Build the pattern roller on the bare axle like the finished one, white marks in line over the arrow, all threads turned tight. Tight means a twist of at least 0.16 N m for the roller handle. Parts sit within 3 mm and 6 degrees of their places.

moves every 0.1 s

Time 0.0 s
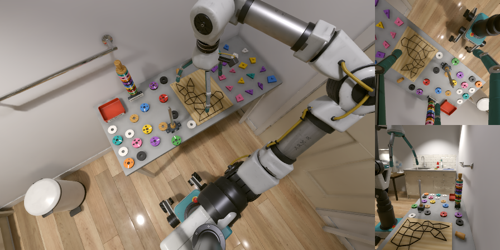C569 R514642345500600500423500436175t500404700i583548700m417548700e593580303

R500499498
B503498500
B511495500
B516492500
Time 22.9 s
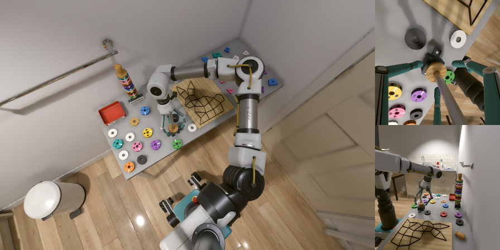C569 R482722334516595473548469418077t500455699i539522700m461522699e558635353

R500462499
R500443499
R499427498502503499500e506472493
R500418498504506499500e505466490
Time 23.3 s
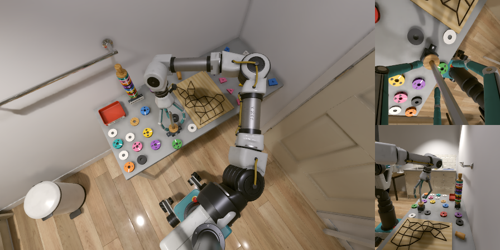C569 R482703334515595473546469417077t500455699i539522700m461522699e559629352

R501415496509516500500e511463487
R501414495516527501500e517459483
R503420493519534503500e519461481
R503430492519534504500e519465481
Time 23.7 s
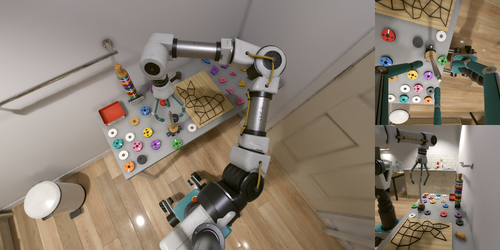C569 R481676335507599487520486403077t500455699i539522700m461522699e564615347

R504447489514528504500e517473483
R505465485510521503500
R510484472507515503500
R514499458505511502500
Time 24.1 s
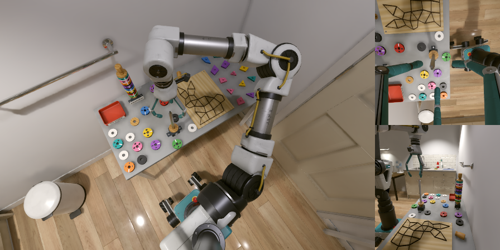C569 R484665329501600498496498400077t500455699i539522700m461522699e569607341

R518519448503507502500
R519539447
R515559458e509517506
R509572474e503522510
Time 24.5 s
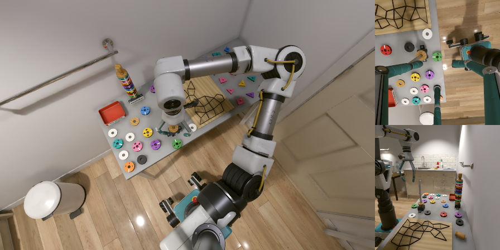C569 R489679314500600501491501400077t500455699i539522700m461522699e573609341

R504579487e498526513
R501581494e493530515
R501582497e492530515
R501580498500500500500
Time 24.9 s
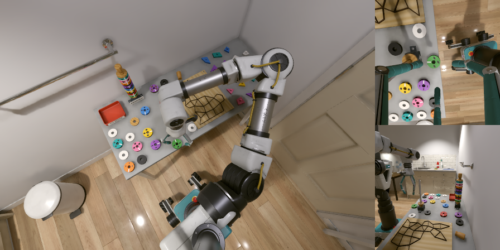C569 R490706312500600500491500400077t500455699i539522700m461522699e570617346

R501570498
R500554498
R500534498
R500516499
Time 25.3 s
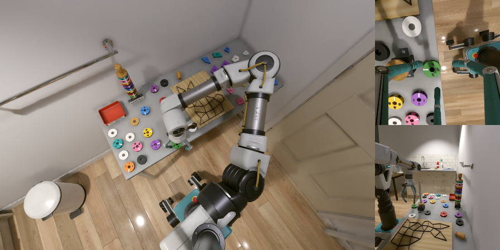C569 R490724312501600500491500400077t500455699i539522700m461522699e565624350

R500505499
hold
hold
R499510498
R499520498e497508504
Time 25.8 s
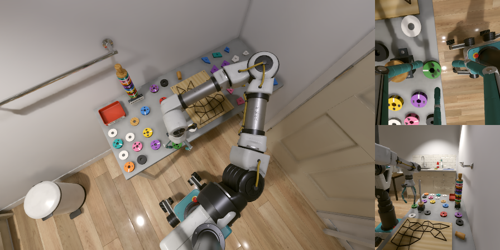C569 R490725312500600500491500400077t500455699i539522700m461522699e564625350

R499527498e494511505
R499525499
R500520498
R500513499500500501500e503512502
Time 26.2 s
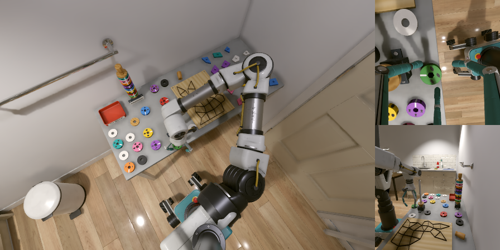C569 R490733311501600500491500400077t500455699i539522700m461522699e562628351

Re505511502
hold
hold
hold
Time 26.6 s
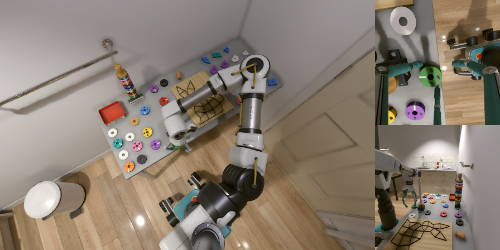C569 R489736312500600500491500400077t500455699i539522700m461522699e561631352

hold
R500499498
Rt500505500i495498500m504498500
hold
Rt500505500i495498500m504498500
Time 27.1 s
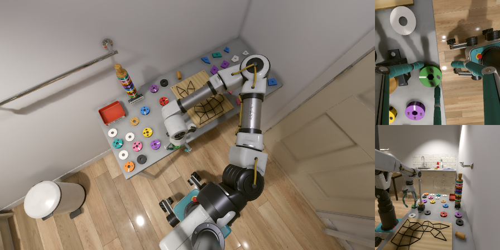C569 R489737312500600500491500400070t500459699i535521700m464521699e561631352

Rt500505500i496497500m504498500
Rm504498500
Ri496497499m504498500
Rt500507499i491495498m509495499
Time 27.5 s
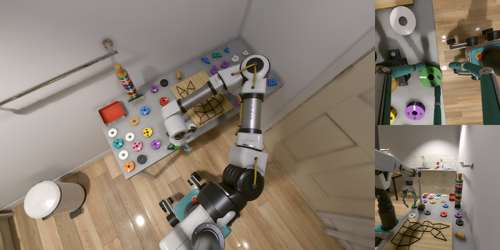C569 R489737312500600500491500400061t500463699i531518700m467519699e561631352

Rt500511498i486492497m514491497
Rm512491497
Ri495497499m508490498
R500493498t500506499i502501501m504490499
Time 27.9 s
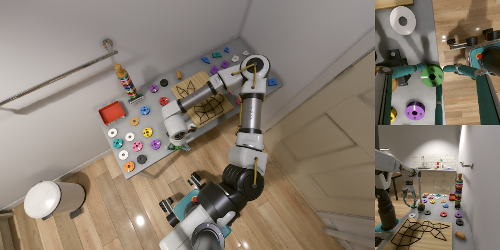C569 R489737312500600500491500400048t500466699i518510697m472521699e561631352

R500484498t500505500i505503502m502491500
R501467496500497500500t500504500i506504502m501493500
R502449493500492500500t500503500i505503501m502494499
R503435492500479500500m503496499
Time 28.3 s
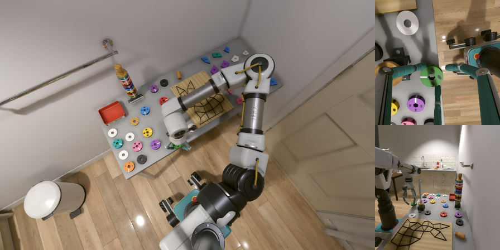C569 R489728311499600500494500400054t500465700i524514699m468519700e564628351

R504431491500461500500t500502500i503502500m503496499e521479488
R503434493500446499500m503497499e518481490
R502439494500438499500i502501500m502497499e514486492
R501444496500435500500e512491493
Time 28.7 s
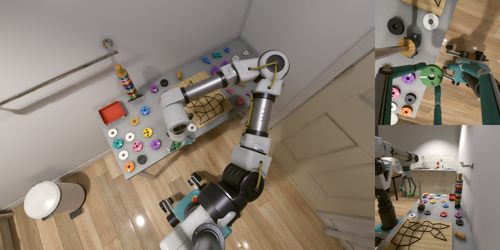C569 R491705309500600500545500411057t500464700i527516699m468519700e570621347

R501447498500434500500
R500450500501434500500
R498452502501434500500t500502500
R497453504500434500500e501497498
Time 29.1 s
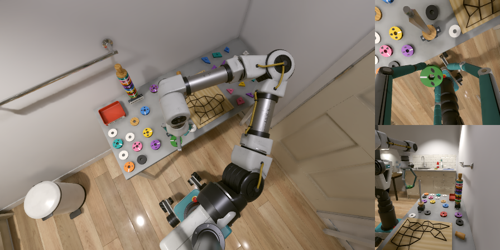C569 R491689309500600500594500466057t500464700i528516699m468519700e571618346

R495454507500435500500e499496498
R494455511500435500500t500502499i501500500m502498500e497497499
R491457515501435500500e494500502
R487462523501434500500e491503504
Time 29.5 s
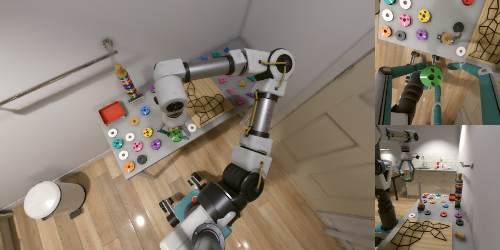C569 R489674313500600500592501540058t500464700i528516699m468520700e570617346

R483468530500434500500e488503504
R479478539500434500500
R476488546501435500500
R477498546501443500500
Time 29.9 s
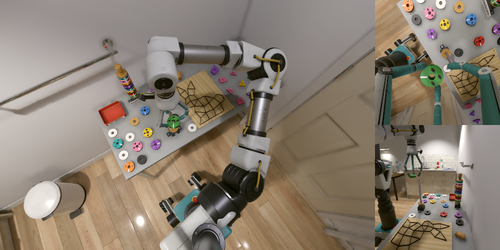C569 R483665325500600499540501592058t500465699i528516699m468519700e565618348

R480504538501455500500
R486505525501471500500e492508504
R492503513501485500500e497504502
R497500504e503500500
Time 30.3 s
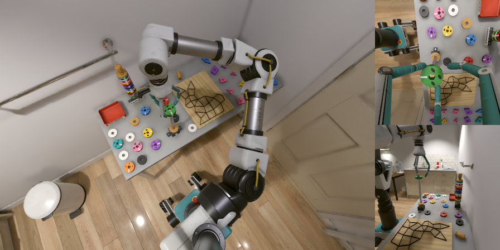C569 R478667335500600499499501600058t500465699i528516699m468519700e561621349

Re502501500
hold
hold
R501500497
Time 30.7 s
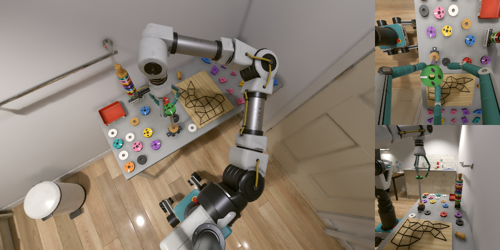C569 R477667336500600500498500600058t500465699i528516699m468519700e561621349

R502501495
R502504495
R501508497
R500512498
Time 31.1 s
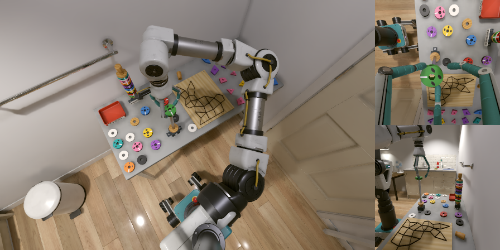C569 R478668335500600500498500600058t500465699i528516699m468519700e561622349

R500514498
R500515498
R499516499
R499521499500500499500
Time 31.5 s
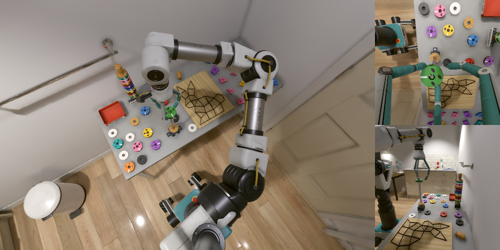C569 R478673335500600500498500600058t500465699i528516699m468519700e562624350

R499528499499500498500
R498540499496500493500e493514505
R497551500494500489500
R496560501492500485500
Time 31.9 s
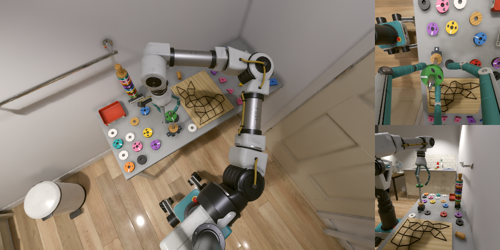C569 R477686335506600496498504600058t500465699i528516699m468520700e559628352

R495564501491500484500
R497564500493500487500
R499561499e485525505
R500552499
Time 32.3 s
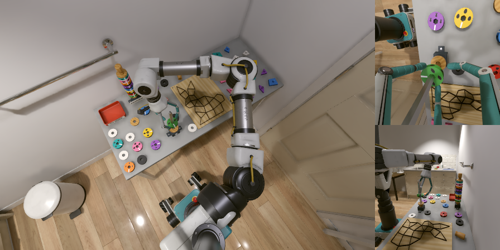C569 R478707335522597488500513599058t500465699i528516699m468520700e550637354

R500542498501500501500
R500531499
R500522499
R500512499
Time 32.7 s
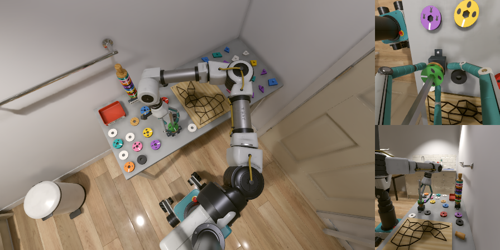C569 R478720336522597488500512599058t500465699i528516699m468520700e550642355

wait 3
Rt500501500
R499499499m501499500
Rt500499500m499500500
Rt500499500i501501500m499501500
Rt500498500i502501500m498501500
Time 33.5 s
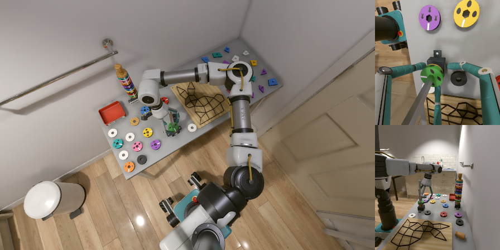C569 R477722336521597488500512599060t500463699i529516699m467520700e550643355

Rt500497500i503502500m498502500
Rt500494500i507504500m495503500
Rt500494500i508505500m496502500
hold
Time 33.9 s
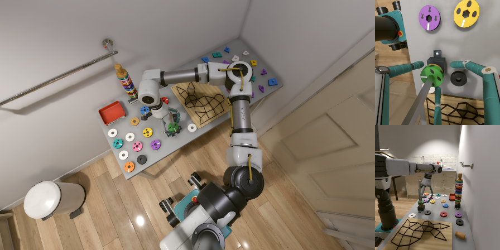C569 R477722336521597488500512599073t500457699i536521699m462523700e550643355

hold
hold
R500497499
R500495499i500500501
R500487499
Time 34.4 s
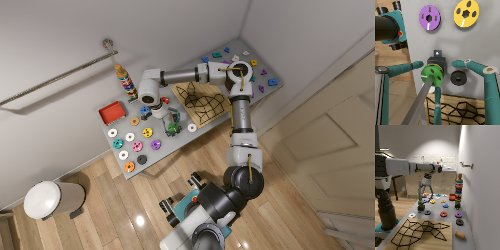C569 R477721336521597489500512599075t500456699i538522699m462522700e550643355

R500476498
R500456498
R500439498e501474496
R500426499e502469495
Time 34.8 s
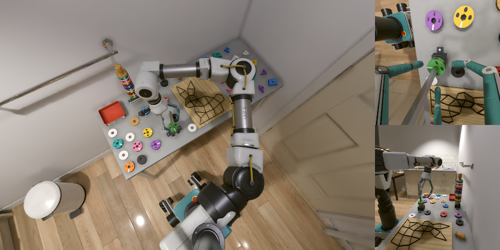C569 R477706336521597489500512599075t500456699i538522700m462522700e550638354

R500421498500500501500e502460492
R500420498501501501500e504457490
R499421497502502502500e504449485
R496431496502503502500e501452484
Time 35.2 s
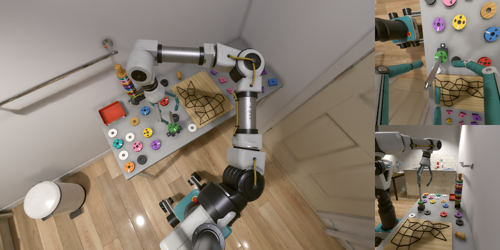C569 R477680335519598490501511599075t500456699i538522700m462522700e551623351

R488445494502503502500e495457484
R472461491502503502500e481465486
R456473487503503503500
R441488482503503503500
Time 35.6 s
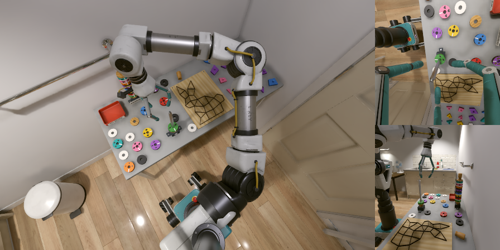C569 R467667333516598491504508600075t500456699i538522700m462522700e545610346

R432502479503504504500
R429517479503504505500
R431528480504504506500e447505492
R437539481504504506500
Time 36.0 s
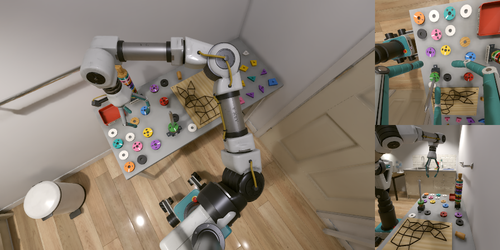C569 R444673327511599494508505600075t500456699i538522700m462522700e527609343

R443548482504505506500
R449557484503505506500
R456563486503504505500
R464568489503504505500
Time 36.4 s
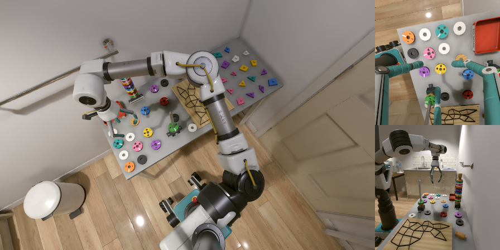C569 R427692323505600498513502599075t500456699i538522700m462522700e512615342

R472571490503503505500
R480573492502503505500
R486572494
R492560496501502503500
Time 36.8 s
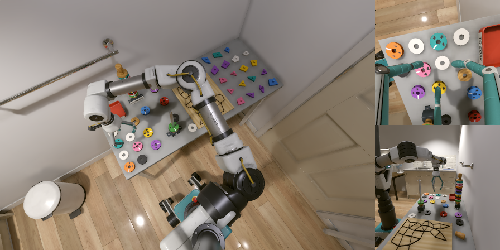C569 R420717321501600500516500599075t500456699i538522700m462522700e505627343

R496544497
R499525498
hold
hold
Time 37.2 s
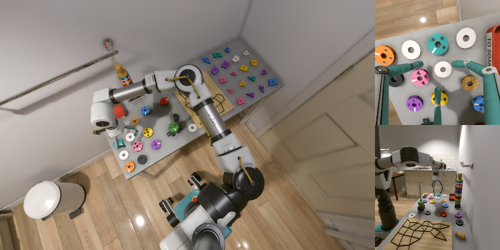C569 R419726320500600500517500598075t500456699i538522700m462522700e503633343

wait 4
R500498500
hold
hold
R500499499
hold
hold
R500510499500500499500
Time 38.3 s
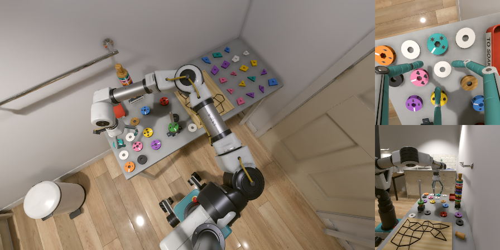C569 R419726321500600500517500598075t500456699i538522700m462522700e504633343

R499521499
R499528499
R499526498
R500519498
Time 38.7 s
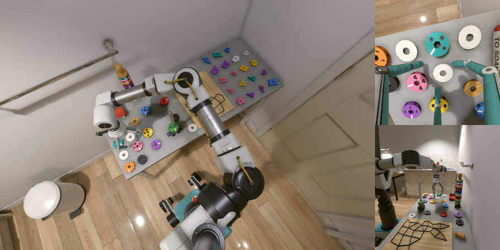C569 R419734321501600500517500598075t500456699i538522700m462522700e502637343

R500513498
R500508499
R500503499
hold
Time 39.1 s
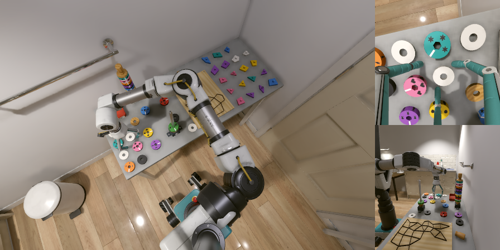C569 R419737321500600500517500598075t500456699i537522700m462522700e501639344

Rm500499500
hold
Ri501501500
Rt500505500i495497500m505497500
Rt500511500i491495500m509494500
Rt500504499i494497499m505497499
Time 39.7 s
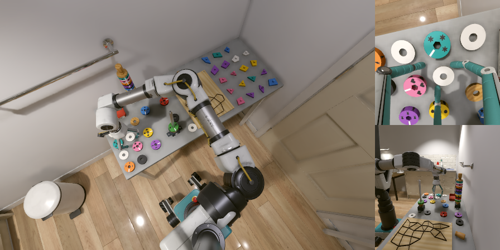C569 R419737321500600500517500598062t500464699i533519699m467519700e501639344

Rt500508499i488494498m511493498
Rt500511498i484491497m515491497
hold
Rt500507499m514494498
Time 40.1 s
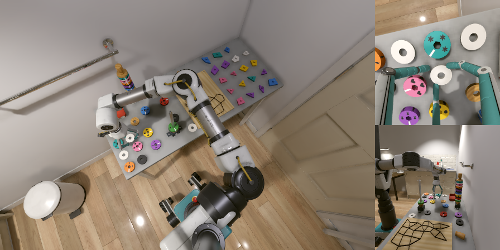C569 R419737321500600500517500598046t500475697i528512698m470512699e501639344

Rt500493502i500504501m501504501
Ri500505501m501505501
Ri500506501m502506501
R500495499
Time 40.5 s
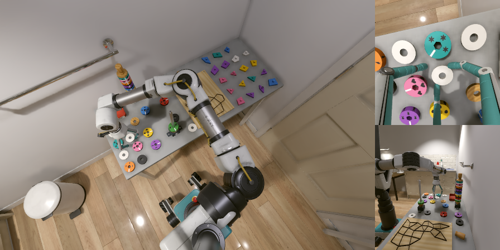C569 R419737321500600500517500598055t500467699i530516699m470516700e501639344

R500486500i498503501m503504500
R500469499m503502500e504483499
R500449499500501500500i496500500m503500500e506474498
R500434498500502500500m503499500e507466496
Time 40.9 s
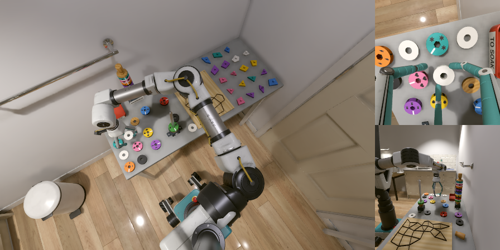C569 R419726321500600500518500598057t500467699i530519700m470520700e502634343

R501427498500503500500i496499499m504498499
R505425499500503500500i495498499m504497499
R512425501500503500500
R522428502500504500500i495497499m504498499
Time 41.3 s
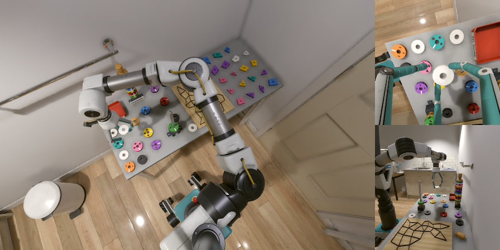C569 R421702321500600500521500598056t500467699i530518700m470518700e507622342

R532432503500504499500m505498499
R542438505500504499500i495497499m505498499e541472504
R550443506500504499500i494498499e549474505
R557450507500504500500m505498499e555479506
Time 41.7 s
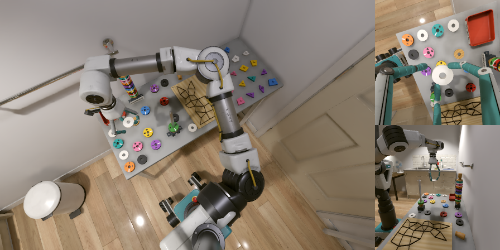C569 R435681323500600500526500597054t500467699i530516700m470517700e520612343

R562456508500505500500m506498499e559485506
R565464508500504499500e562491506
R568470509500504499500e565497505
R570477509500504499500i494499498e568503504
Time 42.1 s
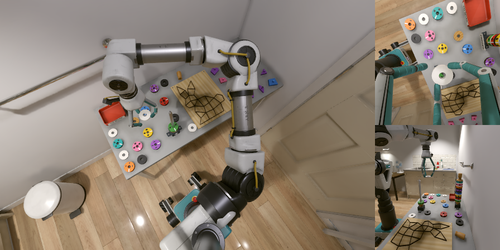C569 R457670327499600500531500595054t500467699i530516700m470516700e541608345

R571485509500504499500i493499498m507499499e567509502
R564493508e561513501
R550499506500502499500
R532501503
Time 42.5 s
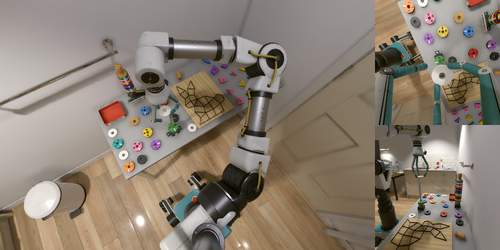C569 R477667330499600500534500594054t500467699i529516699m470516700e561611345

R516501500i493499499
Rm508499499
hold
hold
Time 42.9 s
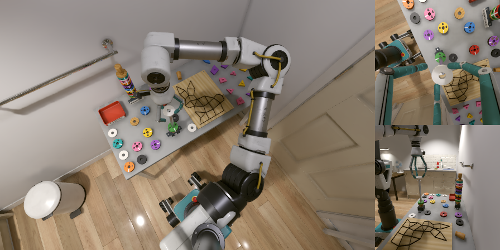C569 R479668330500600500534500594054t500467699i529516699m470516700e565612345

Rm508500499
R500500499
R500500501m509500498
R501502502i492500499
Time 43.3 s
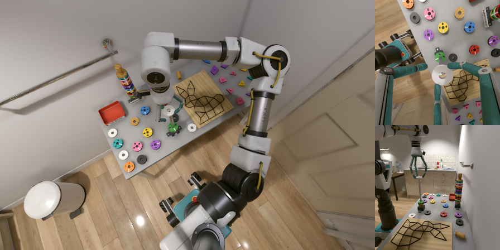C569 R479668330500600500534500594054t500467699i529516699m471517700e565612345

R501505502
R501508500
R500511499i491499499m509498499
R500513499500500500500
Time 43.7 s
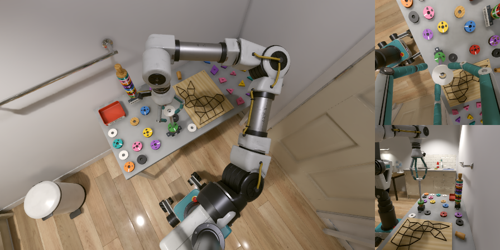C569 R480671331500600500534500594054t500467699i530517700m471517699e565614346

R500515499
R500515498
R500518498i490499499
R500523497502500499500e502508503
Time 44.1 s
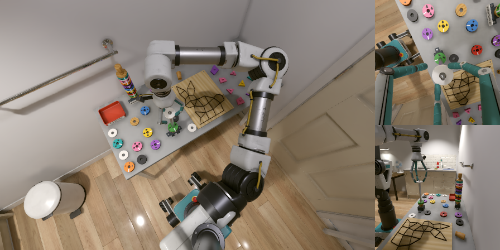C569 R480677331500600500534500594054t500467699i529517700m471517700e566616347

R499535497507500498500i490498499e497505503
R499546495511500496500e487502503
R498555494515500495500i490498498e477501504
R498560494516500494500
